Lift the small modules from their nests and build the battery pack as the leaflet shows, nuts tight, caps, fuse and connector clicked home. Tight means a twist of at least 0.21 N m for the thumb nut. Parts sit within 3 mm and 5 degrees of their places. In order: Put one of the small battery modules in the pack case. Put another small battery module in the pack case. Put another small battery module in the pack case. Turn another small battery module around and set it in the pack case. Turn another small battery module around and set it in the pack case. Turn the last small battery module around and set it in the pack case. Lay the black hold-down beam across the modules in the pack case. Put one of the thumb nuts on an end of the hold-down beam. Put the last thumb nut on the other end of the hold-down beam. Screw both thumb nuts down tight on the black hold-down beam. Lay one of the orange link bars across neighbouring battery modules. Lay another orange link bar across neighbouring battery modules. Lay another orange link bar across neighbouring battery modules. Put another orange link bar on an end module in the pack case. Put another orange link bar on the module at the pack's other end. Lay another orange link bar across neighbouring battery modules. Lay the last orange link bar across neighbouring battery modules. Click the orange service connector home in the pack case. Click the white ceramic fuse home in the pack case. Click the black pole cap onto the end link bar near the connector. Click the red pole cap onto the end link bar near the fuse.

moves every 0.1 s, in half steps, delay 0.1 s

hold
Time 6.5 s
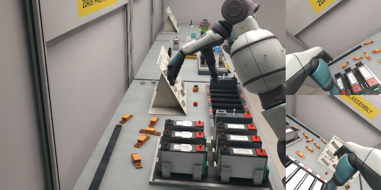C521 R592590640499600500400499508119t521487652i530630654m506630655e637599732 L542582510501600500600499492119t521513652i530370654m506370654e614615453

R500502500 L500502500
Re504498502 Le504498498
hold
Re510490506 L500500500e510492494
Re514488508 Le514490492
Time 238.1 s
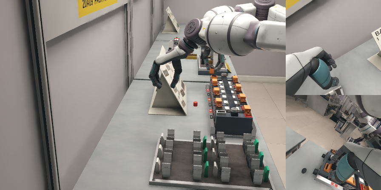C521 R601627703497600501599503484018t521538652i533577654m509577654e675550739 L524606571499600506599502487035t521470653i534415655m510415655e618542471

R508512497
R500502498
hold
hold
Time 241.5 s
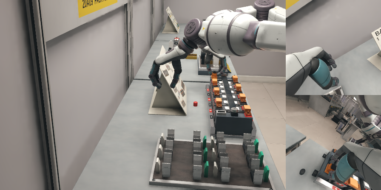C521 R603631703498600500599502485023t521536652i533579654m509579654e676552740 L523606571499600506599501487035t521470653i534415655m510415655e618542471

R500464500t500495501e504484498
Rt500497501e500494498
hold
hold
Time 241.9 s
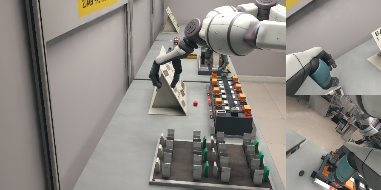C521 R603626703498600500599502485033t521531653i533585654m509585654e677549740 L523606571499600506599501487035t521470653i534415655m510415655e618542471

hold
hold
hold
R500500498
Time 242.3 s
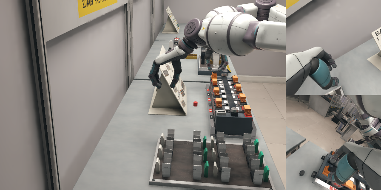C521 R603626703498600500599502485033t521531653i533585654m509585654e677549740 L523606571499600506599501487035t521470653i534415655m510415655e618542471

hold
hold
hold
Ri500501500
Rt500495501i499507502m500496498
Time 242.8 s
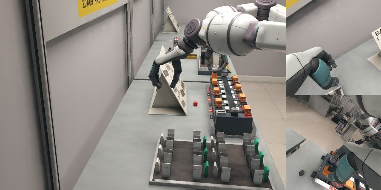C521 R603626703498600500599502485033t521531653i533585654m509585654e677549740 L523606571499600506599501487035t521470653i534415655m510415655e618542471

Rt500482502i497521503m498481484
Rt501472501i494530501m498472463
Rt501464498i494533497m500478451
Rt501473497i493522496m501491461
